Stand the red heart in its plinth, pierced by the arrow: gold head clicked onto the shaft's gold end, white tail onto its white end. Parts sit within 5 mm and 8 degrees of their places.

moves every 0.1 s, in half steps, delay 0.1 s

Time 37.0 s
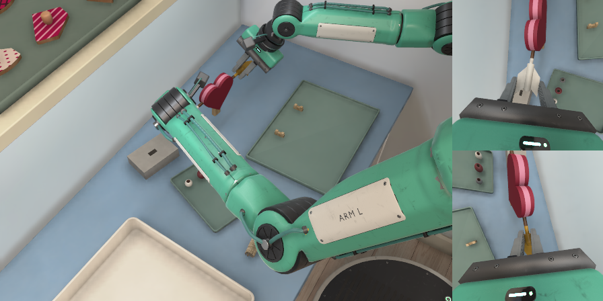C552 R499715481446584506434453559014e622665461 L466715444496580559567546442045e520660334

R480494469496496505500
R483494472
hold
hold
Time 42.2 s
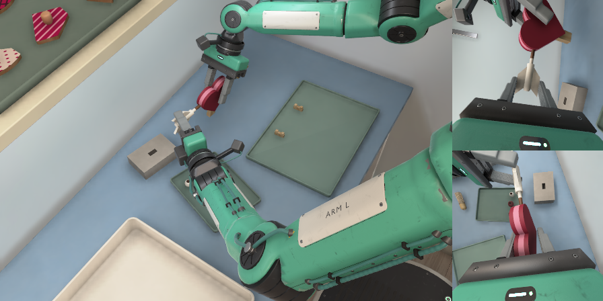C552 R483719462469587462423501564032e589652458 L464714443459503591501600498045e514657322

R502498501500500500476
R502498501
hold
hold
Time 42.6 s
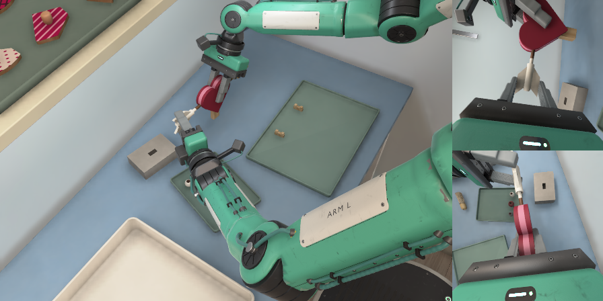C552 R483719462469587462423501564023e588652457 L464714443459503591501600498045e515658322

hold
hold
L502496499502500501522
hold
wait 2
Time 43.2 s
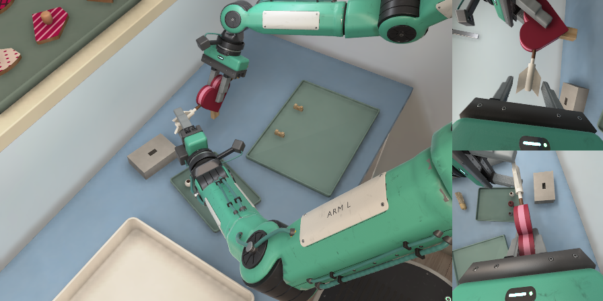C552 R483719462469587462423501564023e589652458 L464713443459502591501600498067e515658322

L504498495
L509498484
L516496467
L526496447
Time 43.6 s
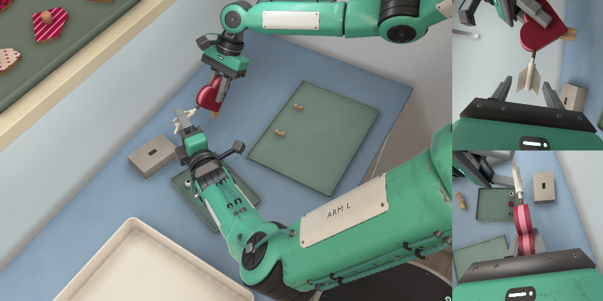C552 R483719462469587462423501564023e589652457 L464713442459502591501600498067e515658321

L531496436
L529496444500500500500
L520494460
L511496483
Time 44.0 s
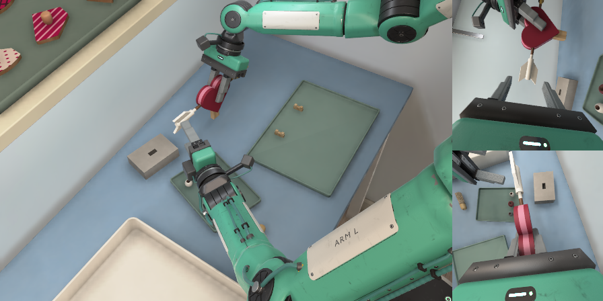C552 R483719462469587462423501564023e589652457 L469713431459502591501600498067e517659307

hold
hold
hold
hold
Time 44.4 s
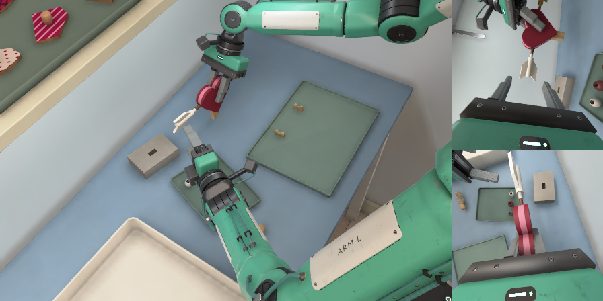C552 R483719462469587462423501564023e588652457 L470713428459502591501600498067e517659305

hold
hold
L502498499
B501500500
hold
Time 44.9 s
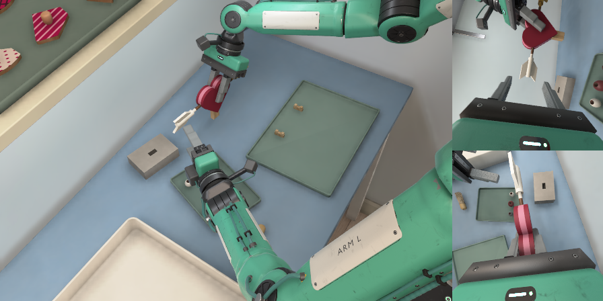C552 R483719462469587462423501564023e588652457 L470713428459502591501600498067e517659305

B502501501
hold
B503502502
hold
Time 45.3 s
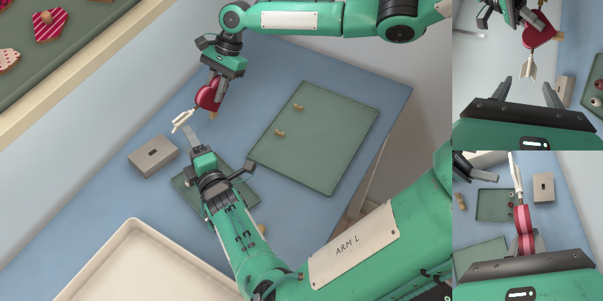C552 R482719462469587462423501564023e588652458 L469713428459502591501600498067e517659305

B503502502
B503502502
B504502502
B504502502
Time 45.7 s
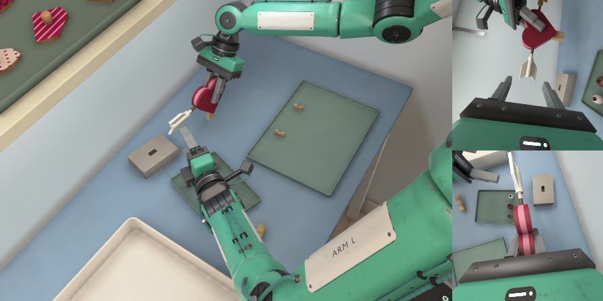C552 R480719461470587462423501563023e586652457 L468713427458502591501600498067e516659304

B504502502
B504502502
B504502502
B505503503
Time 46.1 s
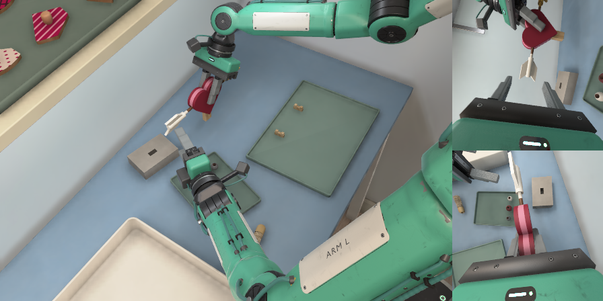C552 R478719461470587462422501563023e583652457 L465713427458502591501600498067e514659304

B505503503
B505503503
B505503503
B505503503
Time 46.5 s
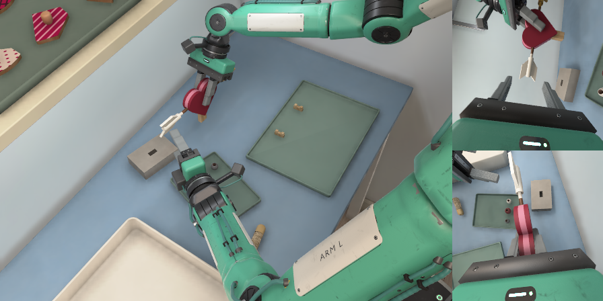C552 R474719459470587461422501562023e580652457 L462713425457502590501600498067e512659303

B505502503
B505502503
B505503503
B505503502
